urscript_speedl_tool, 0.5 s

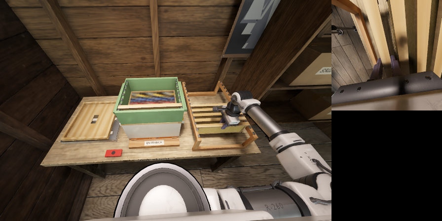R 345 566 372, 0 100 0, -6 0 100, 22. Base. Camera 733, 0 76 66, 100 0 0

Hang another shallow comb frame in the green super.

speedl(in_tool([0.000, 0.000, -0.057, 0.00, 0.00, 0.00]), a=5)
rq_move(255)
set_base([0.000, 0.000, 0.000])
